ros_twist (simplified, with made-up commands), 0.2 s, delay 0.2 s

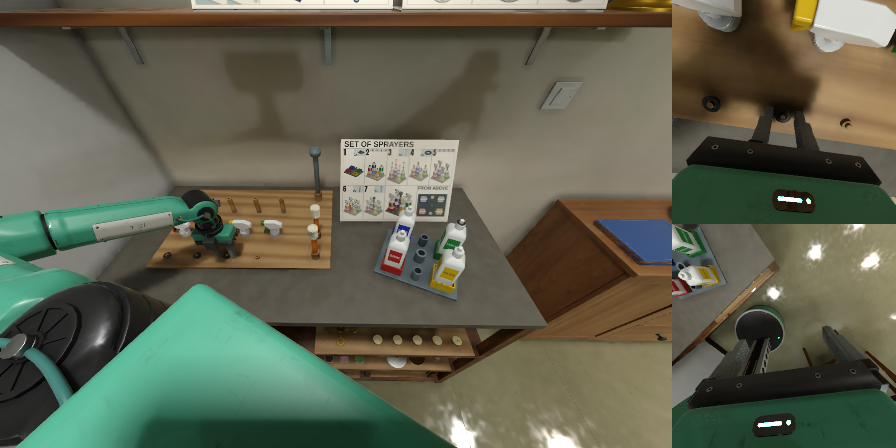R 451 -366 1293, 0 0 -100, 0 -100 0, 110. L 335 572 888, 0 0 -100, 48 -88 -1, 31. Base. Head 29 46. Camera 123 40 1488, 61 34 -72, 49 -87 0

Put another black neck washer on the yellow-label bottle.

right_twist: {linear: {x: 0.000, y: 0.000, z: 0.000}, angular: {x: 0.00, y: 0.00, z: 0.00}}
right_gripper: {position: 0.110}
left_twist: {linear: {x: 0.001, y: 0.000, z: 0.030}, angular: {x: 0.00, y: 0.01, z: 0.00}}
left_gripper: {position: 0.021}
cmd_vel: {linear: {x: 0.000, y: 0.000}, angular: {z: 0.00}}
head: {pan: 0.00, tilt: 0.00}
